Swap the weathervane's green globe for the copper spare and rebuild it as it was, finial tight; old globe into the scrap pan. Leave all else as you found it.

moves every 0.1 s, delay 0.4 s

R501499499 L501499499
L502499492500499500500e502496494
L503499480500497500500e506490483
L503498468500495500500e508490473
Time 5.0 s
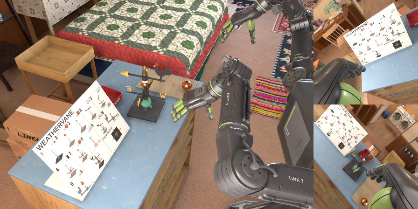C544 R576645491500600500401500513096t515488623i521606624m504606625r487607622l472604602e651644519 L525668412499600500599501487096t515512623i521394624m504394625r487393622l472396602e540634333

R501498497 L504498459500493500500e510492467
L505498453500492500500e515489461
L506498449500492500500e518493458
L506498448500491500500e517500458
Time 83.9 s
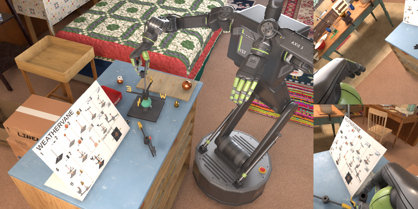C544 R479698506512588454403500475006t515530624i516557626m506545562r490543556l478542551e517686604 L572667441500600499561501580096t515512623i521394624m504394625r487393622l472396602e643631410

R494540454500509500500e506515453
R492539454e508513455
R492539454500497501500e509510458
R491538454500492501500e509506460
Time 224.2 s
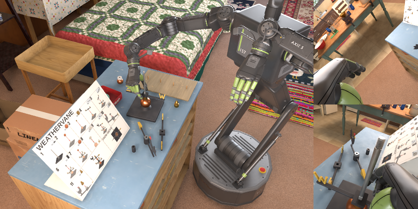C544 R479733519538591486467500406035t515512624i515581625m507544574r490540566l479539559e517688602 L572667441500600499561501580096t515512623i521394624m504394625r487393622l472396602e643630410

R480469464500510500500
R491474469500512500500
R504481475499516499500e498491498
R520490482499520499500e501497517
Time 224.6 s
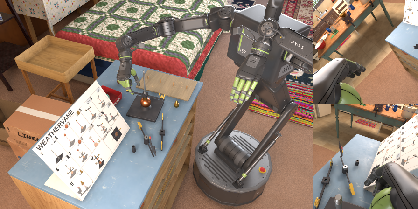C544 R469719509538591484461500408035t515512624i515581625m507544574r490540566l479539559e512684591 L572667441500600499561501580096t515512623i521394624m504394625r487393622l472396602e643630410

R534498489499522499500
R547507494499523499500
R553514496499525498500
R554519496498525498500
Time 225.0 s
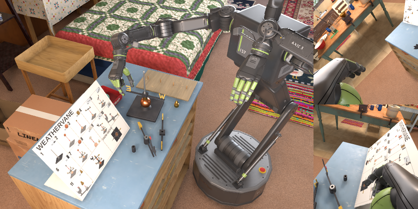C544 R464709494535590475441501419035t515512624i515581625m507544574r490540566l479539559e510679584 L572667441500600499561501580096t515512623i521394624m504394625r487393622l472396602e643630410

R549525495498525498500
R543535492499525498500
R534544489499525499500
R524552487499524499500
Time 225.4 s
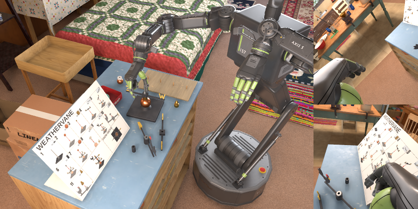C544 R483713491524590464417500444035t515512624i515581625m507544574r490540566l479539559e513682595 L572667441500600499561501580096t515512623i521394624m504394625r487393622l472396602e643630410

R516555486499522499500
R510552487499518500500e514534472
R507543489499514500500e513526477
R504531493499511500500e511519482
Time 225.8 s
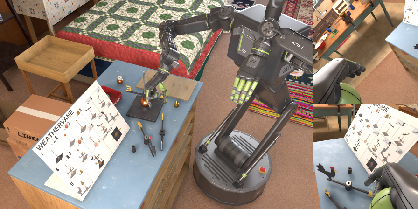C544 R499729486510589456402500478035t515512624i515581625m507544574r490540566l479539559e516696588 L572667441500600499561501580096t515512623i521394624m504394625r487393622l472396602e643630410

R502519496500507500500
R501509499
R501502500
hold
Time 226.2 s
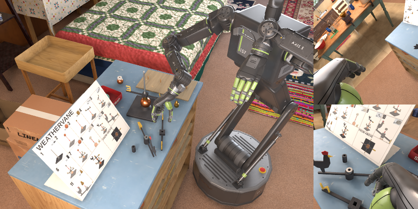C544 R502750480499588453400500502035t515512624i515581625m507544574r490540566l479539559e521708578 L572667441500600499561501580096t515512623i521394624m504394625r487393622l472396602e643630410

hold
hold
hold
R500498501
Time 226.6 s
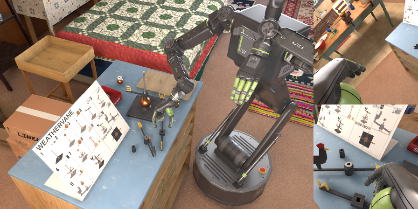C544 R502754480497588453400500506035t515512624i515581625m507544574r490540566l479539559e522709577 L572667441500600499561501580096t515512623i521394624m504394625r487393622l472396602e643630410

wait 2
R500499501
hold
R500500501t500503500i500496500
R500505499t500505500i500495500
R499513497i500495500
R499517495500499500500t500504500i500495500
R499517495500498500500t500504500i500495500
R500510497t500504500i500495500
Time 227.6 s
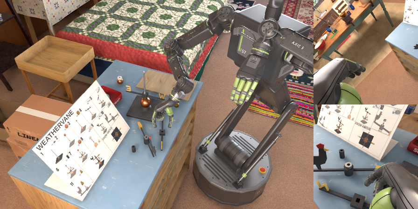C544 R502755479497588453400500506032t515514624i515578625m507544574r490540566l479539559e522709577 L572667441500600499561501580096t515512623i521394624m504394625r487393622l472396602e643630410

R500503500t500504500i500495500
Rt500504500i500495500
Rt499504500i499495500
Rt499505500i499495500
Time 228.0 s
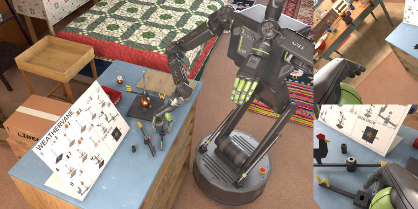C544 R501761477498589454400500504024t516519625i515572625m507544574r490540566l479539559e524712575 L572667441500600499561501580096t515512623i521394624m504394625r487393622l472396602e643630410

Rt500505500i500495500
Rt500502500i501495500
Ri500498500
Rt500509498i501492498r500500499
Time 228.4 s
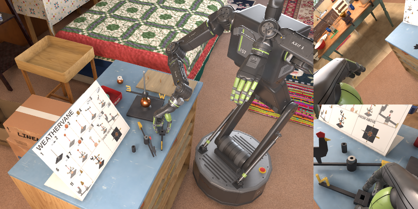C544 R501761477498588453400500504017t515523625i515566625m507544574r490540566l479539559e524712575 L572667441500600499561501580096t515512623i521394624m504394625r487393622l472396602e643630410

Rt501518495i502484494m500500497r500500497l500500498
Rt502525492i504478491l501500497
R501499501m500500497r500500497
Ri504478492m500500497r500500497l501501497
Rm500500497r500500497
Rm500500497r500500497l500500498
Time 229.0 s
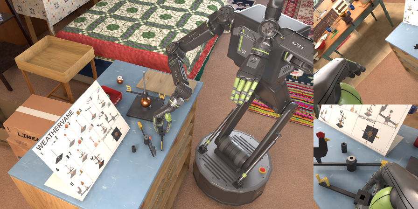C544 R501761477498588453400500504013t515526624i515563625m507544572r490540564l479539558e524712575 L572667441500600499561501580096t515512623i521394624m504394625r487393622l472396602e643630410

Rm500500497r500500497l500500498
hold
R500491500m500500497r500501498l500501498
R500481501
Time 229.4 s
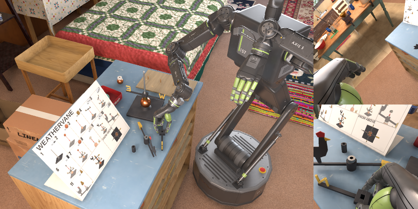C544 R501762478498588453400500504012t515527624i516564625m507544569r490540561l479540555e524712575 L572667441500600499561501580096t515512623i521394624m504394625r487393622l472396602e643630410

R499467501500501500500e491487499
R498456501500502500500t504522493m500501498r499501498l500501499e488483497
R494445502500505500500e487481495
R491440506500507500500e487479494
R489438513500508500500r500502499l500501499e486476498
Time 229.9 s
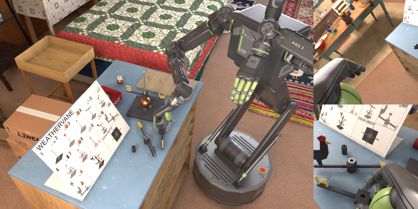C544 R501757478498588453400500505012t514527624i516564625m507544565r490541558l479540552e522709575 L572667441500600499561501580096t515512623i521394624m504394625r487393622l472396602e643630410

R489438519500508500500e487476501
R490441524500507500500e488476506
R491442529500506500500e489475510
R489447536501506500500e491475517
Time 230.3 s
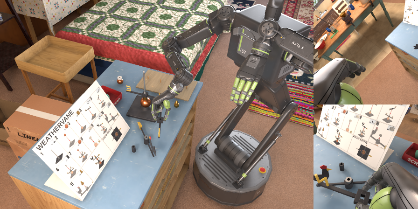C544 R498733479494588453401500513012t515527624i516564625m507545563r490541556l478541551e517700574 L572667441500600499561501580096t515512623i521394624m504394625r487393622l472396602e643630410

R487453542501506500500e493476526
R483464549500505500500
R481476555500505500500
R482487554500504500500
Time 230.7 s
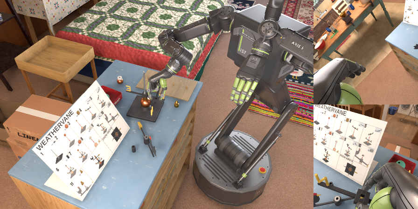C544 R494709490489588454403500523012t516527624i516564625m507545563r490543556l478542551e512690579 L572667441500600500561501580096t515512623i521394624m504394625r487393622l472396602e643630410

R484495548500503500500
R488499537501502500500
R492500525501502500500
R496500513
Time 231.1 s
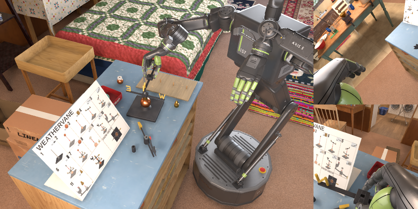C544 R487696511486588455405500531012t516527624i516564625m507545563r490543556l478542551e514683598 L572667441500600500561501580096t515512623i521394624m504394625r487393622l472396602e643630410

hold
hold
hold
hold
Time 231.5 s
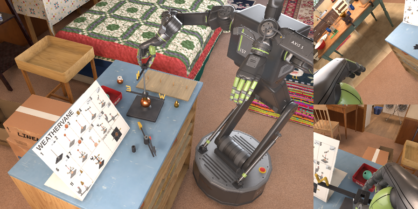C544 R482696526485589456406500533012t516527624i516564625m507545563r490543556l478542551e519680610 L572667441500600499561501580096t515512623i521394624m504394625r487393622l472396602e643630410

hold
hold
R502498500
hold
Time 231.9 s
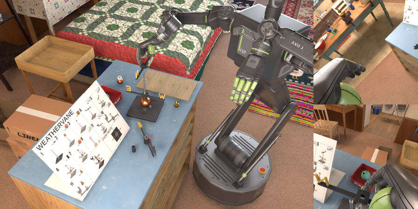C544 R482696526485589456406500534012t516527624i516564625m507545563r490543556l478542551e519680610 L572667441500600499561501580096t515512623i521394624m504394625r487393622l472396602e643630410

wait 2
R502498493e496499492
R502498486501501500500
R501500485
R500502489
R499503495
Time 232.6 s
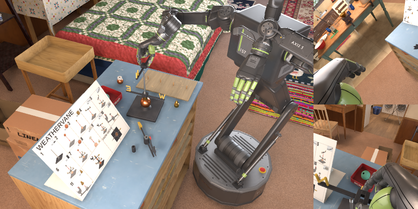C544 R482696526484589456406500534012t516527624i516564625m507545563r490543556l478542551e518680609 L572667441500600499561501580096t515512623i521394624m504394625r487393622l472396602e643630410

R500503500t504522493
R500503501
R499503501500500500500
R500503500
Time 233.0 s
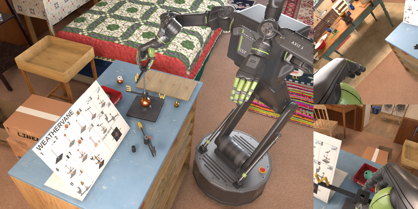C544 R482697520484589458406500534012t516527624i516564625m507545563r490543556l478542551e516682603 L572667441500600499561501580096t515512623i521394624m504394625r487393622l472396602e643630410

R500503500
R501502500
hold
hold
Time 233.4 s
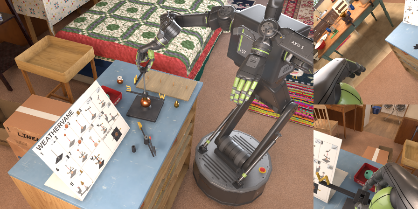C544 R481699520484589457406500534013t517526624i516563625m507545563r490543556l478542551e516683604 L572667441500600499561501580096t515512623i521394624m504394625r487393622l472396602e643630410

hold
R501499501498498501500
R502500502496496503500
R502502502
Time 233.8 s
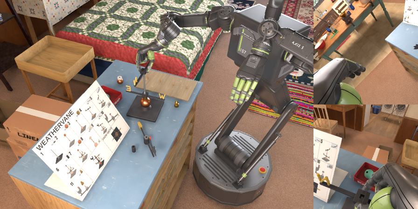C544 R481700520484589458406500534013t517526624i516563625m507545563r490543556l478542551e516683604 L572667441500600499561501580096t515512623i521394624m504394625r487393622l472396602e643630410

R502503501
R501504500
R501506500t501523493
R501506500
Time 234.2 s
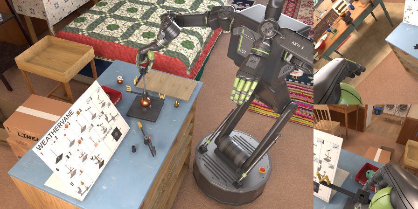C544 R481700520484588455405499532013t517526624i516563625m507545563r490543556l478542551e518683607 L572667441500600499561501580096t515512623i521394624m504394625r487393622l472396602e643630410

R501505500
R501503500
R501502501
hold
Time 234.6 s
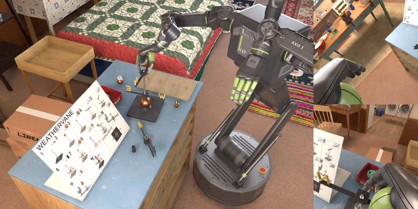C544 R481703521484587454405499531013t517526624i516563625m507545563r490543556l478542551e519684608 L572667441500600499561501580096t515512623i521394624m504394625r487393622l472396602e643630410

hold
R501498500
hold
hold
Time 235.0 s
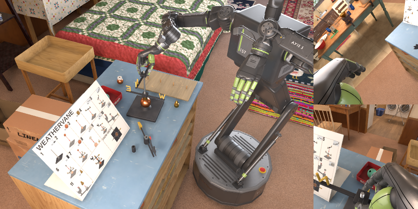C544 R481705521484587454405499531013t517526624i516563625m507545563r490543556l478542551e519684608 L572667441500600499561501580096t515512623i521394624m504394625r487393622l472396602e643630410

R501502500501500500500
R501507500503500499500
R501513500504500499500
R501516500
R502518500
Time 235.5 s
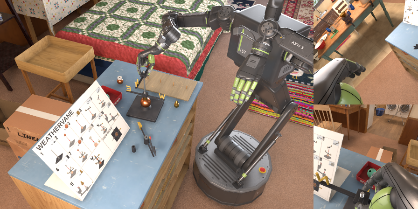C544 R481705520484587454405498531013t516526624i516563625m507545563r490543556l478542551e519685608 L572667441500600499561501580096t515512623i521394624m504394625r487393622l472396602e643630410

R502519500
R501520500
R501521500e503504502
R502521500
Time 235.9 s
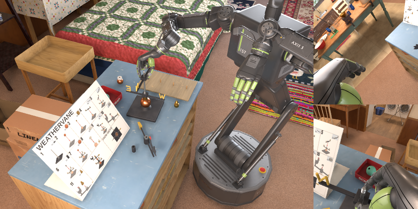C544 R481712520485589458405498531013t516526624i516563625m507545563r490543556l478542551e519687608 L572667441500600499561501580096t515512623i521394624m504394625r487393622l472396602e643630410

R502520501
R501518500
R501514500
R501508500
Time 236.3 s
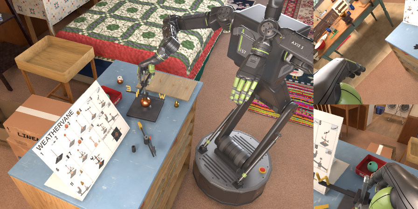C544 R481721520485589458405498531013t516526624i516563625m507545563r490543556l478542551e521689609 L572667441500600499561501580096t515512623i521394624m504394625r487393622l472396602e643630410

hold
hold
hold
hold
